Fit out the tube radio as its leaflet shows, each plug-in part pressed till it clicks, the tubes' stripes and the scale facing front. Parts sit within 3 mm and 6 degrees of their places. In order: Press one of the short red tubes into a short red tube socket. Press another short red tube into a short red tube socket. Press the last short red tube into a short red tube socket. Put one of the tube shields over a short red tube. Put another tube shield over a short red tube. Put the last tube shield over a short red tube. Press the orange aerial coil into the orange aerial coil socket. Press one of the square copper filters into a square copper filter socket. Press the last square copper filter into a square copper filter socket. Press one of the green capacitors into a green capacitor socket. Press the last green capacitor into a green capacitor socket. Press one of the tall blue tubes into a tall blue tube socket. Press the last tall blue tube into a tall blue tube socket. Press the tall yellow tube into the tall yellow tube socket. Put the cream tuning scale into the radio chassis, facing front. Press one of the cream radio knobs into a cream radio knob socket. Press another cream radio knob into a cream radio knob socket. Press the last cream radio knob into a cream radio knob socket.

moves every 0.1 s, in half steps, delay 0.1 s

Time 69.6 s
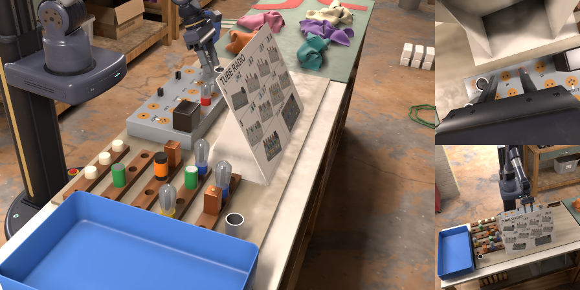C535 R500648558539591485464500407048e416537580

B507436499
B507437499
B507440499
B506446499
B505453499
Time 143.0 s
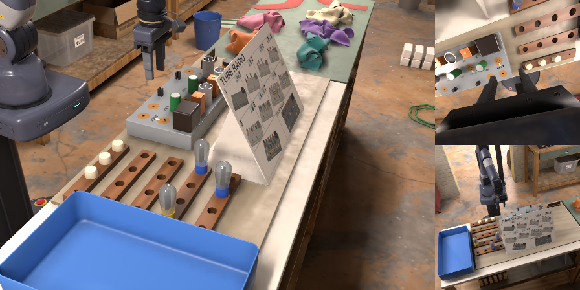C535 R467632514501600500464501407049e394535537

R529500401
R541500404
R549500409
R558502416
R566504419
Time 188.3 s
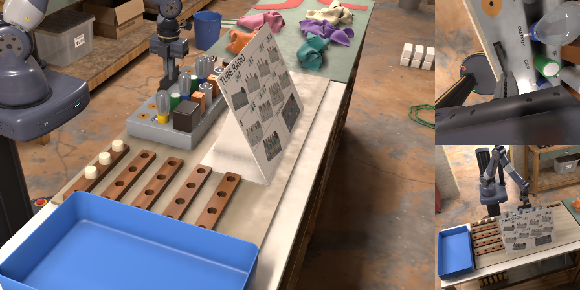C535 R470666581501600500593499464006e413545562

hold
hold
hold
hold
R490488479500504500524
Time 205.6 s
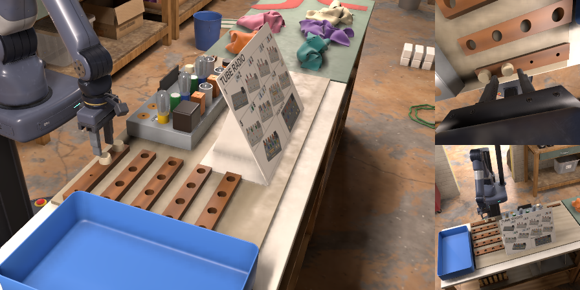C535 R435674493501600501464501407043e401542519

R502544502
R500526500
R498510500
R498502500
hold
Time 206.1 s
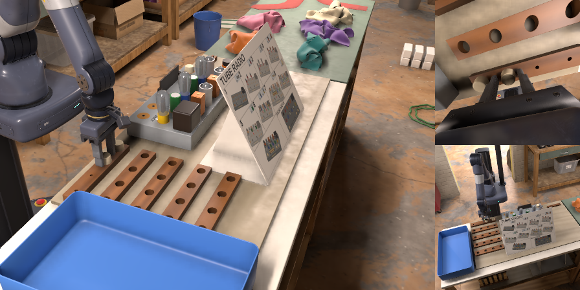C535 R436681493501600501464501407043e406545515

R498500500500500500460
R498500500500500500460
R498498500500500500462
hold
hold
R500500500
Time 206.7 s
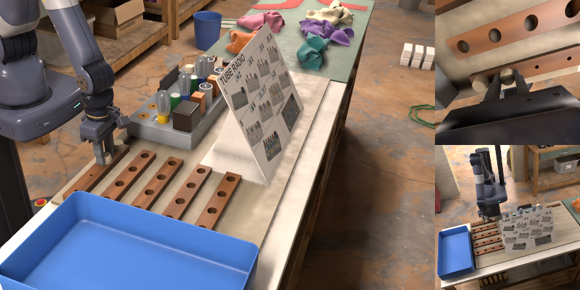C535 R435681493501600501464501407031e406545515

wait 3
R500482500
R500462502
R503440512
R509428525
R519430546
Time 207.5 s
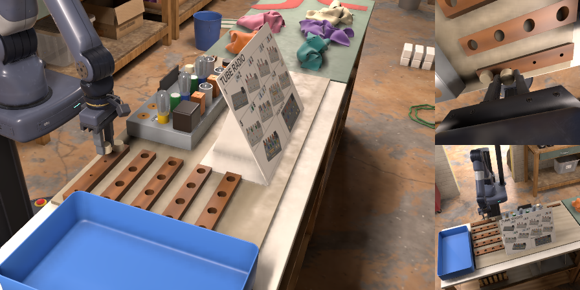C535 R437667496501600500464501407031e398539523

R527442565
R533458580
R536472587500500500500
R538484589
R540490591
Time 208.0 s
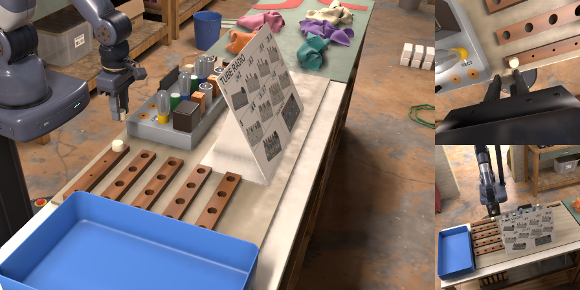C535 R447658519501600500464500407031e393535536

R540496591
R540496591
R540496589
R538496587
R534498574
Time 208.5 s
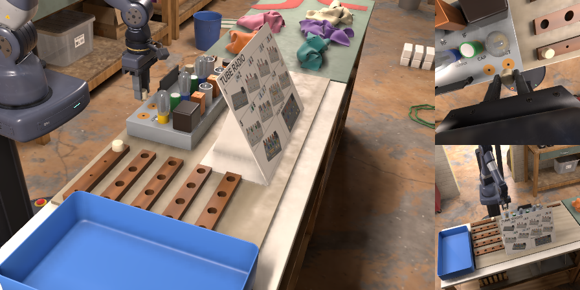C535 R457657542501600500464500407031e398536545

R526500557
R514508532
R505514511
R500512500
R498506500
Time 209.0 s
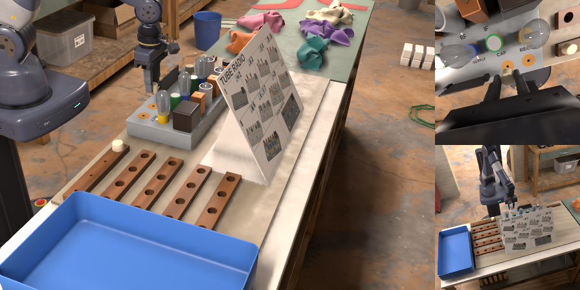C535 R460659550501600501464501407031e402538547

hold
hold
hold
R498514498
R498528498
R498530500
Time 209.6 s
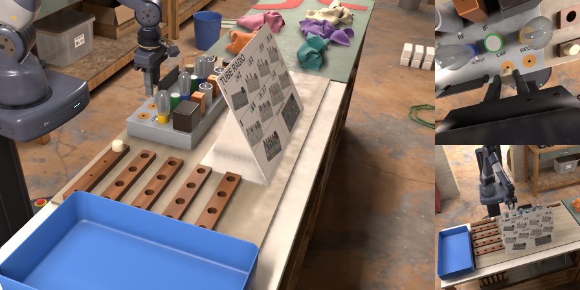C535 R460662550501600501464501407030e405539548

R500522500
R498518500
R498518498
R498520498
R500518500
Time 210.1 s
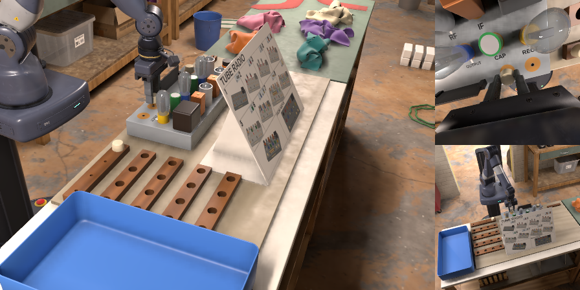C535 R460669550501600501464501407031e410541548

R498510500
hold
hold
hold
R500510500
R500520500
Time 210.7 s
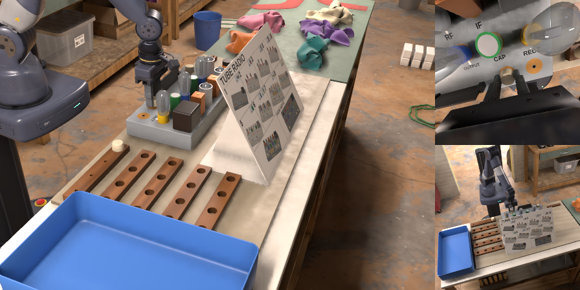C535 R460671550501600501464501407031e411542548

R500520500
R500520500
R500522500
R500520500
R498508500
R498496500
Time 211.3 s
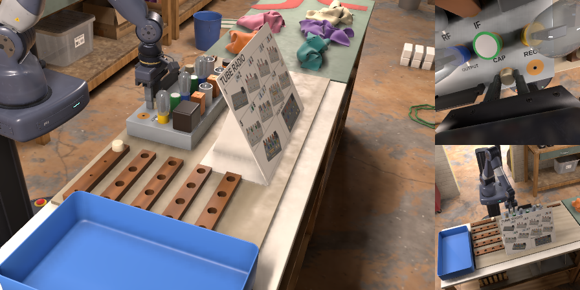C535 R460672550501600500464501407031e412543548

R498494500
hold
hold
R500492500500500500510
hold
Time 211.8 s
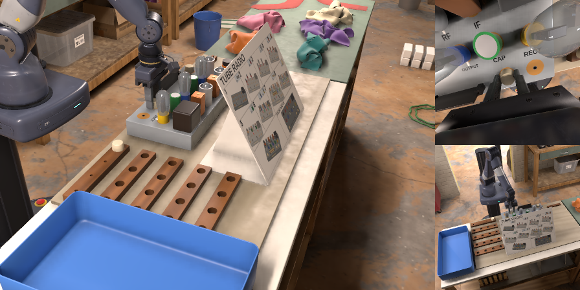C535 R461671550501600500464501407035e412542548

hold
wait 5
R496500498
hold
hold
hold
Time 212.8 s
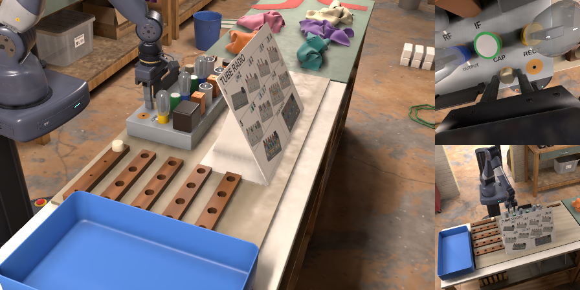C535 R460671550501600500464501407041e411542548

R495472491
R490448481500500500503
R479450457
R467466434
R463488421
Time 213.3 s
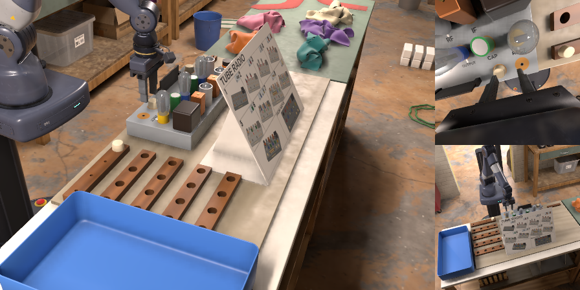C535 R455661539501600501464501407044e401537544

R461506419
R461518419
R463522421
R461526419
R463526421500500500500
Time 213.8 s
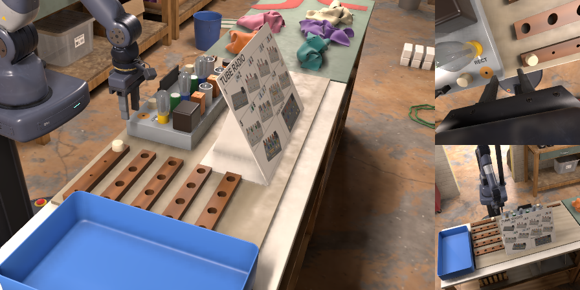C535 R446666519501600501464501407044e400537535

R468522432
R474518447
R486518468
R495516489
R498512498
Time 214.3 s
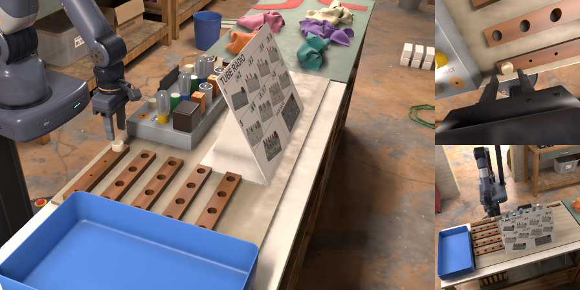C535 R441671507501600501464501407044e402539527

R498506500
hold
R500500500
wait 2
R500524500
R502546500
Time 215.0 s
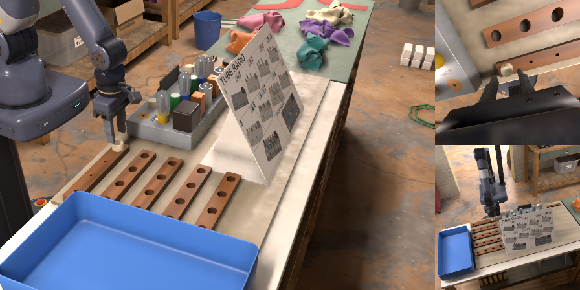C535 R441672507501600500464501407044e404541526

R502542500
R500526500
hold
R498502500
hold
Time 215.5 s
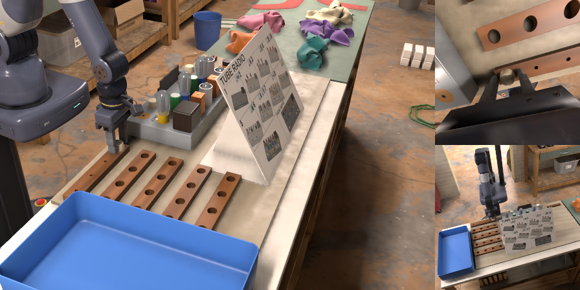C535 R441681507501600501464501407044e410544523

R498500500500500500460
R498500500500500500460
R498500500500500500461
hold
hold
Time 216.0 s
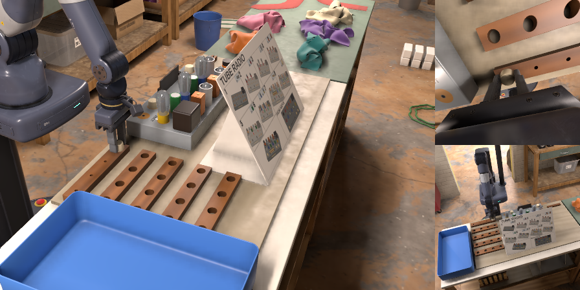C535 R441681507501600501464501407031e410544523

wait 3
R500482500
R500462502
R503440510
R509428525
R523430549
R534442572
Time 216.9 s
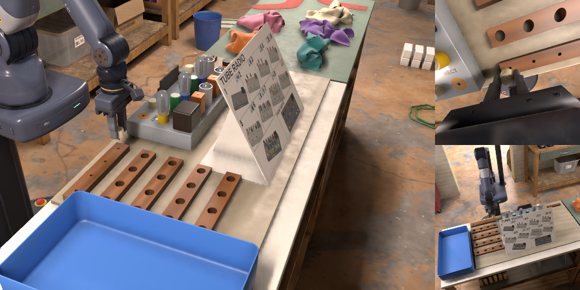C535 R443667511501600500464501407031e398537532

R542456589
R544470592
R538480577
R528486558
R514500532
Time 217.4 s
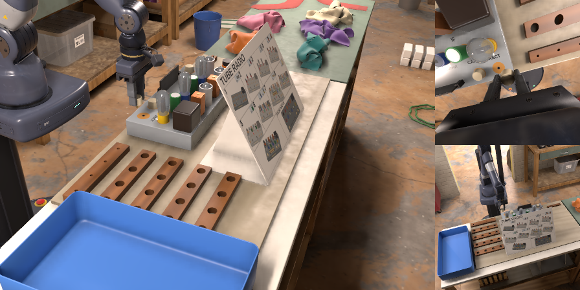C535 R454657534500600500464500407031e397536542

R505512509
R500512500500500500500
R498506498
hold
hold
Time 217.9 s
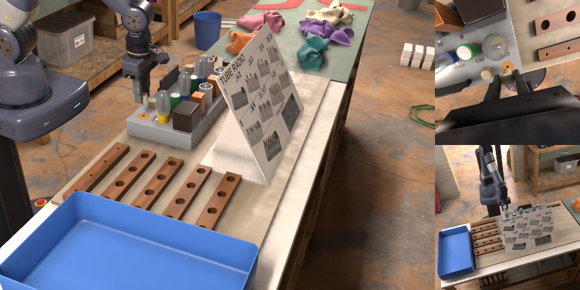C535 R455659536500600500464501407031e399536542

hold
R498514500
R500530500
R500530498
R500522498
R498518500
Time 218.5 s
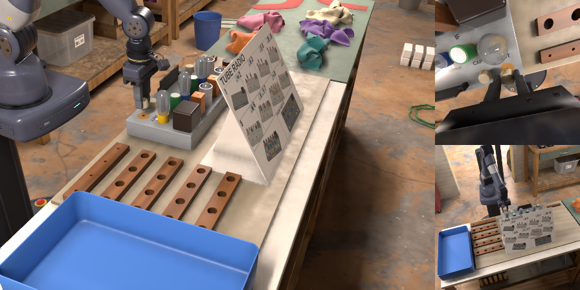C535 R455665536500600500464500407031e404538542

R498518500
R498518500
R500518498
R500512498
hold
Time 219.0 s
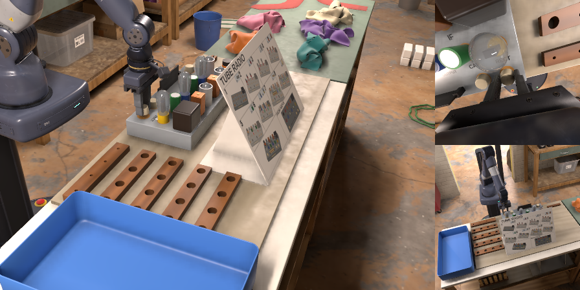C535 R455670536500600501464501407031e408540541

hold
R498510500
R498520500
R498520498
R498522498
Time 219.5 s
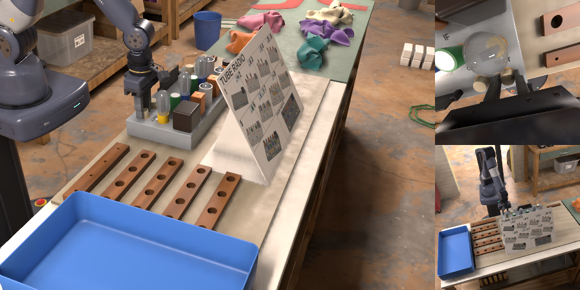C535 R455672536501600500464501407031e410541541

hold
hold
R498508498
R498498498
R498494498
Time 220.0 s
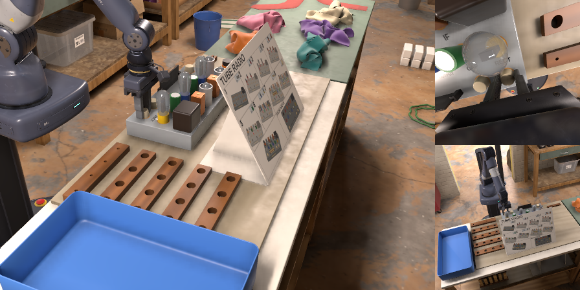C535 R455672536501600501464501407031e409541541

hold
hold
R498494498500500500510
hold
hold
hold
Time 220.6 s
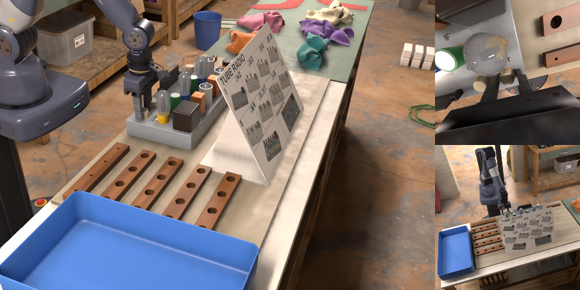C535 R455671536501600501464501407041e409541541

hold
hold
R496472502
R492442503
R488426503
R488422503
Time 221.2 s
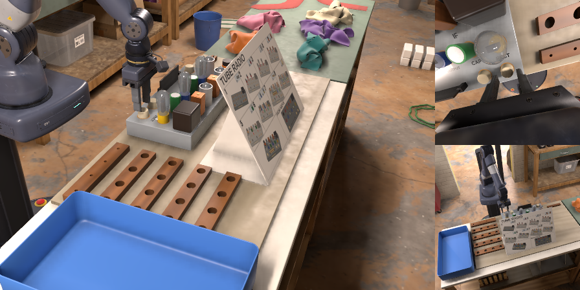C535 R453658536501600501464501407041e399536542

R490420503
R490420503500500500530
R490420503
R490422503
R492430503
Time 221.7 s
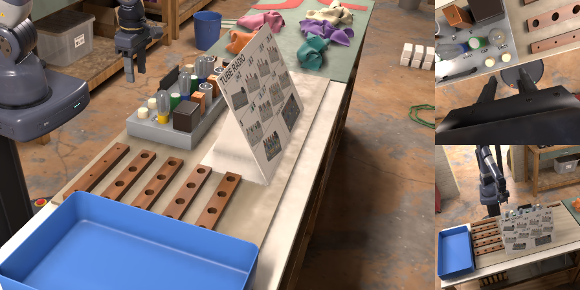C535 R451639537501600500464501407059e381532544

R492444501
R496468500
hold
hold
hold
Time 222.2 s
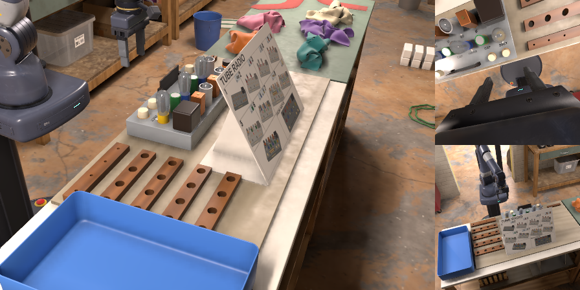C535 R450631537501600500464501407071e376531545

hold
hold
hold
hold
hold
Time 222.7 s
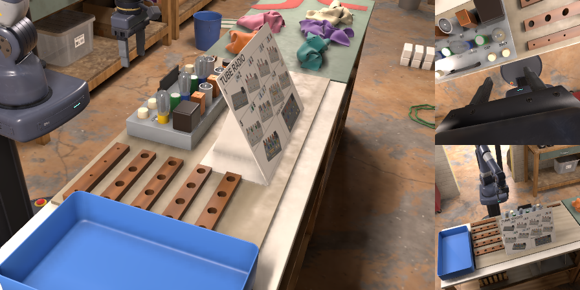C535 R450631537501600501464501407071e376531545

hold
hold
hold
hold
hold
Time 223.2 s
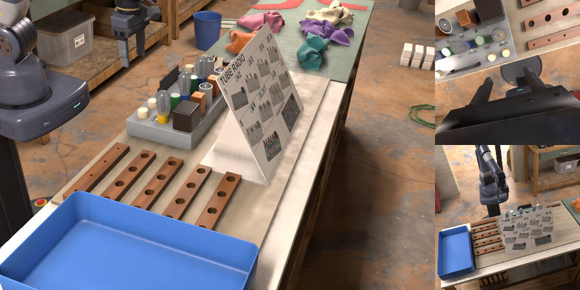C535 R450631537501600501464501407071e376531545

done
